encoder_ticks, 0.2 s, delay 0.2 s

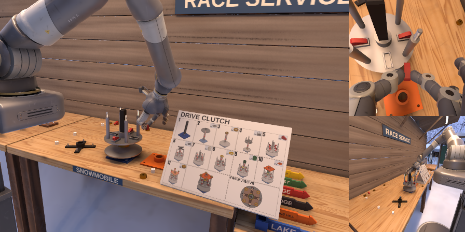R joints 75 52 49 115 -20 40 -33, 515 -141 173, 21 49 -85, 98 -14 16, 7, tips 0 -15 176, 30 94 177, 0 15 177, -30 94 176. Torso joints 875. Base. Camera -293 -740 496, 84 48 -27, 50 -86 5
2901,2641,2607,3351,1819,2507,1674,7,0,-15,176,30,94,177,0,15,177,-30,94,176,875,0,0,2048

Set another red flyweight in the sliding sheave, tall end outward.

2876,2690,2593,3357,1745,2556,1565,0,0,-6,172,30,94,177,0,1,171,-30,94,177,875,0,0,2048
